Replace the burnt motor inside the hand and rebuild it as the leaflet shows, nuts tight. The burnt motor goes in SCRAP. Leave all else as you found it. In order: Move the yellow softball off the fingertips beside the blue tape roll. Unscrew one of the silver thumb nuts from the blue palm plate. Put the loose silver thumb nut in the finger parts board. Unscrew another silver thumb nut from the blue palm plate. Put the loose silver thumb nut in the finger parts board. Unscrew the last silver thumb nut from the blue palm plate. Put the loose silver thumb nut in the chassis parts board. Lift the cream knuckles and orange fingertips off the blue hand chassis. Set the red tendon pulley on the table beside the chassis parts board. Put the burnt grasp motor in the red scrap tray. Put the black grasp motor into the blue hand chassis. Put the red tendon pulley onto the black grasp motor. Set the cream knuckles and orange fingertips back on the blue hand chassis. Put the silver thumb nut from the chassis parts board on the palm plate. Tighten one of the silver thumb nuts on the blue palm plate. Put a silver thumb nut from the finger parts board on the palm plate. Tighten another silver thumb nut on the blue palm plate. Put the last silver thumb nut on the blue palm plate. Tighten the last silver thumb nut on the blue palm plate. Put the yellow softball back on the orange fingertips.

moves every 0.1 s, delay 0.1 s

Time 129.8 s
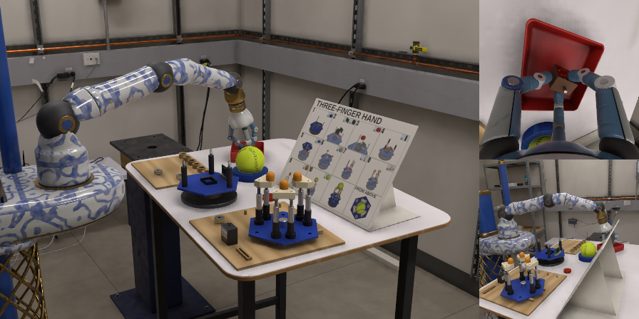C518 R504653750521596520595485471035t500476645i523513646m476513645e435578680

Rt500487502m491506501
Rt500492501
Rt500496500
Rt500498500
Ri501500500
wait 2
R500486499
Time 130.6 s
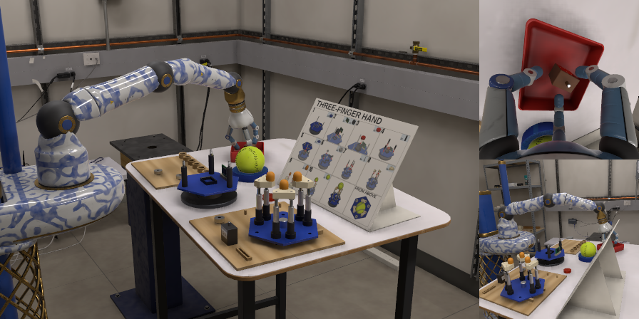C518 R504653750521596520595485471059t500462646i533519647m467519646e435578680

R499472498
R498467496
R498470492
R498476477500502501500
R497480460500505503500
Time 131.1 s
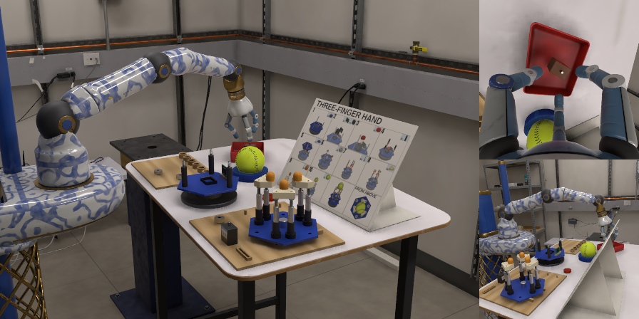C518 R504639747521596520594485471059t500462646i533519647m467519646e434564675

R496482451500506504500
R496485448499506503500
R496486447498506503500
R496485447499506504500
R497486448499506504500e494475468
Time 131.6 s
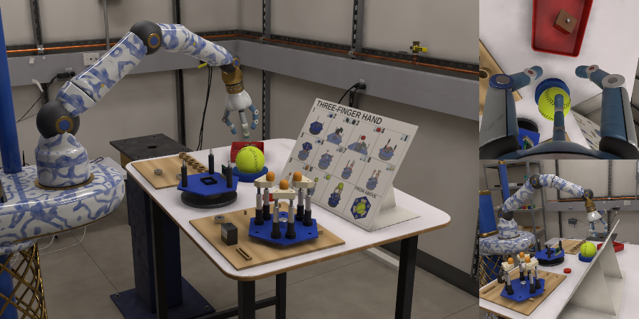C518 R501630719519597518591490460059t500462646i533519647m467519646e429542658

R497486448499506504500
R497486448499506504500
R496486447498506504500
R497486447498506503500
R497486448499506503500
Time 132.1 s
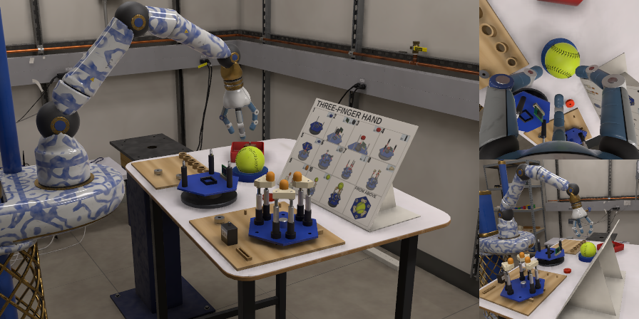C518 R499623690515598515586494450059t500462646i533519647m467519646e423530642

R497486448499506504500
R497486448498507504500
R497486448498507503500
R497486447499506503500
R497486448499506503500
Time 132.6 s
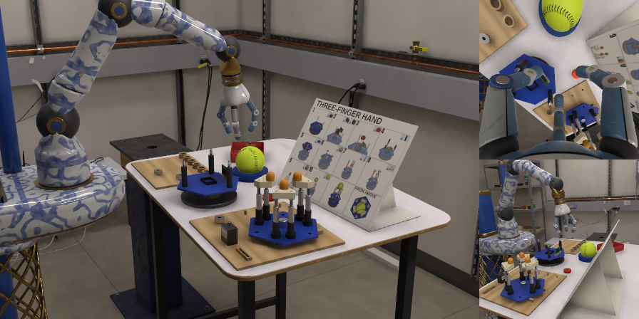C518 R497615661512599512580497440059t500462646i533519647m467519646e416524631

R497486448498506503500
R496486448498506503500
R497486448498506503500
R497486448498506503500
R497486449499506502500
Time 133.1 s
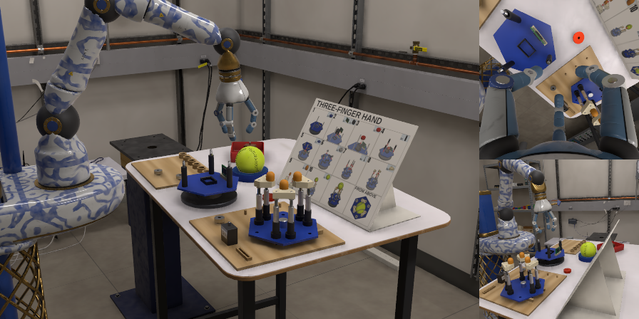C518 R494607632508599508572500431059t500462646i533519647m467519646e411521623

R496488449499506502500
R497490449498507503500
R498498453498507503500
R497508456498506502500
R497520460498506502500
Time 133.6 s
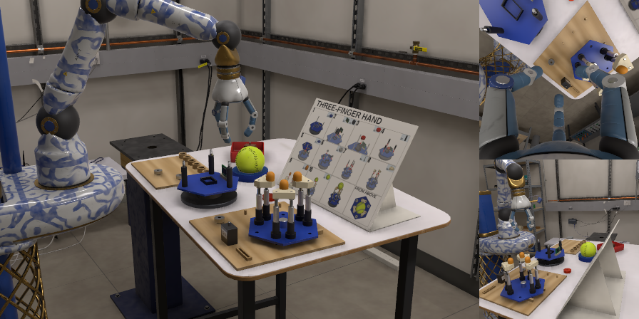C518 R492603604505600506563501423059t500462646i533519647m467519646e412522617

R497530464498506502500
R498537467498506502500
R498542469498506501500e516512485
R498544469498506501500
R498543471498506501500
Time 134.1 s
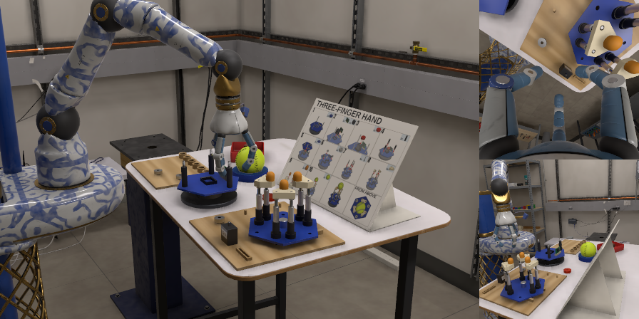C518 R490623584502600502554501416059t500462646i533519647m467519646e421528609

R498541477498505501500
R499536484498503501500
R499521491
hold
R500500500
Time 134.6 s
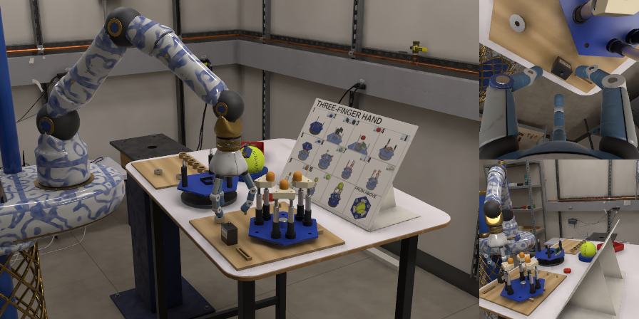C518 R490640574499600500548501412059t500462646i533519647m467519646e428534605

hold
R500502500500501500500
R500511499500504500500
R501521498500505500500
R501523499500504499500
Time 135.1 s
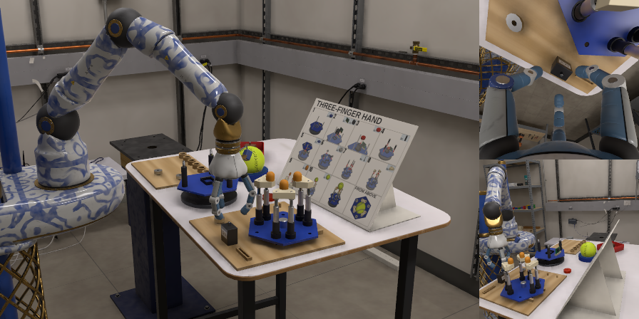C518 R490644574500600500545500411059t500462646i533519647m467519646e431537604

R500519500
R499514500500500500500
R500510500
R500506500
hold
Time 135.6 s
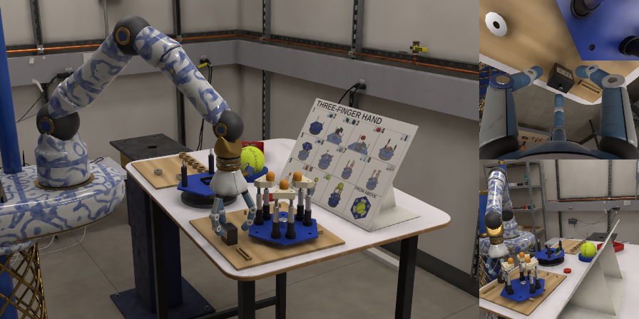C518 R490652574500600500543500410059t500462646i533519647m467519646e433540603

hold
hold
Rt500505500i495497500m504498500
Rt500511500i490495500m509495500
Rt500512500i490494500m510494500
Rt500512500i489494500m510494500
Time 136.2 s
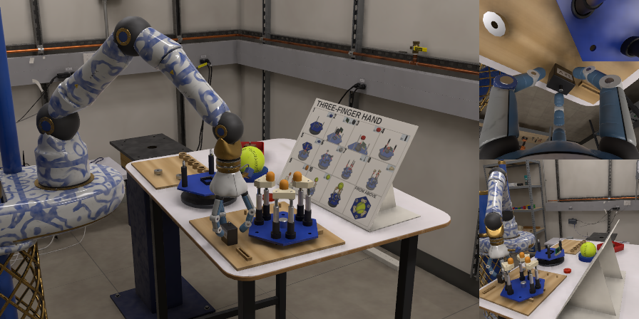C518 R490653574500600500543500410042t500472646i525515647m474515646e433540603

Rt500510500i491495500m510494500
Rt500504499i495497498m505497499
Rt500508496i488493494m511494495
Rt500513493i481489489m518490490
R500492501t500514493i481489489m519490489
